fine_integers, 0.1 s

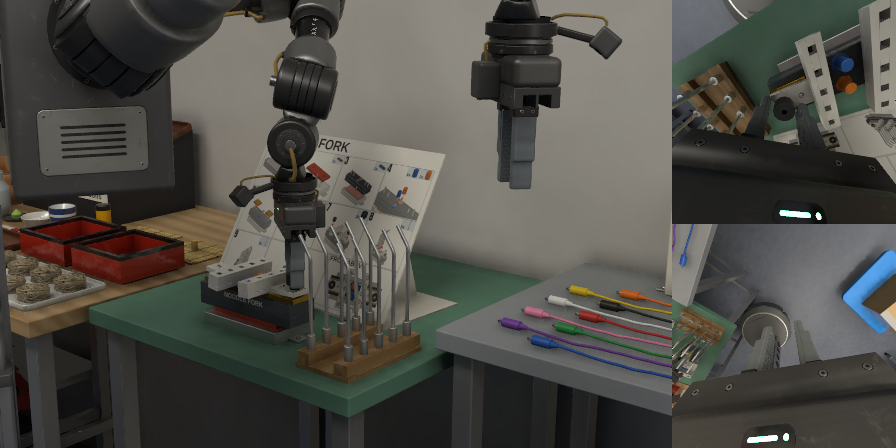R 440 -402 351, -1 0 -100, -17 -99 0, 28. L 357 111 103, 0 0 -100, 13 99 0, 34. Base. Camera -57 -1295 549, 31 92 -24, 95 -32 0
44023,-40164,35071,-31283,2699,84,2788,35728,11096,10260,-2075,-31325,-19,3423,0,0,0

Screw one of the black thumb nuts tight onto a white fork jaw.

44026,-40137,35072,-31285,2700,85,2788,35744,11082,10249,1348,-31362,-18,3423,2,0,-3
